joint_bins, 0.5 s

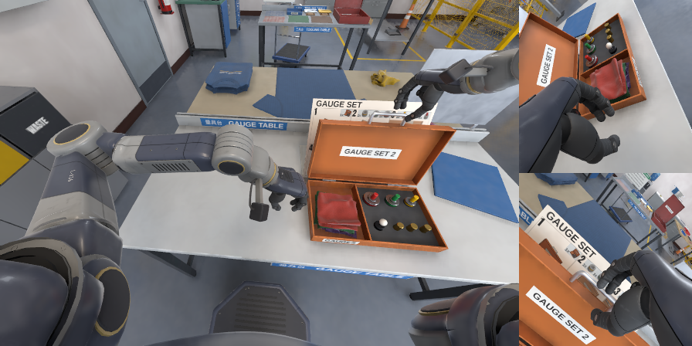R joints 72 102 -72 89 92 -61 10, 561 -340 330, 18 0 -98, 97 19 18, 28, tips 15 25 124, 24 68 125, 6 68 125, -10 40 66, -22 39 59. L joints 28 85 -84 117 79 -62 15, 336 -45 178, 0 0 -100, -25 97 0, 26, tips 15 -26 124, 24 -67 125, 6 -68 125, -10 -40 66, -22 -39 60. Torso joints 551. Base. Head 5 52. Camera 108 5 605, 61 5 -79, 9 -100 0

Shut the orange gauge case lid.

110 115 117 122 76 141 181 75 128 128 128 128 128 128 128 128 128 128 128 128 128 128 128 128 127 127 128 127 128 128 70 128 128 128 128 128 128 128 128 128 128 128 128 128 128 128 129 128 128 128 128 128
